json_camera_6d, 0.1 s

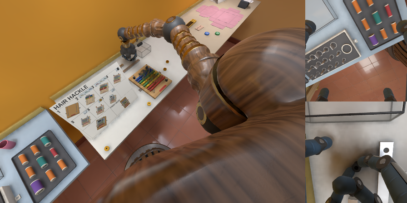R -205 -396 1067, -2 24 97, 5 97 -24, 29, tips 0 -75 179, 17 1 179, 0 -26 114, -18 0 181. L -726 294 326, 0 48 88, 44 -79 43, 195, tips 0 110 179, 110 0 179, 0 -110 179, -110 0 179. Base. Camera 766, 0 -48 -88
{"right": {"position": [-0.205, -0.396, 1.067], "rotation": [0.998, -0.048, 0.031, 0.054, 0.970, -0.237], "gripper": 0.029, "thumb": [0.000, -0.075, 0.179], "index": [0.017, 0.001, 0.179], "middle": [0.000, -0.026, 0.114], "ring": [-0.018, 0.000, 0.181]}, "left": {"position": [-0.726, 0.294, 0.326], "rotation": [-0.899, -0.384, 0.209, 0.437, -0.789, 0.432], "gripper": 0.195, "thumb": [0.000, 0.110, 0.179], "index": [0.110, 0.000, 0.179], "middle": [0.000, -0.110, 0.179], "ring": [-0.110, 0.000, 0.179]}, "base": [0.000, 0.000, 0.000]}

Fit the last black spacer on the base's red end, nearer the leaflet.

{"right": {"position": [-0.205, -0.395, 1.068], "rotation": [0.998, -0.049, 0.029, 0.055, 0.970, -0.239], "gripper": 0.030, "thumb": [0.000, -0.075, 0.179], "index": [0.014, -0.001, 0.177], "middle": [0.000, -0.026, 0.113], "ring": [-0.009, 0.003, 0.176]}, "left": {"position": [-0.726, 0.294, 0.326], "rotation": [-0.899, -0.384, 0.209, 0.437, -0.789, 0.432], "gripper": 0.195, "thumb": [0.000, 0.110, 0.179], "index": [0.110, 0.000, 0.179], "middle": [0.000, -0.110, 0.179], "ring": [-0.110, 0.000, 0.179]}, "base": [0.000, 0.000, 0.000]}
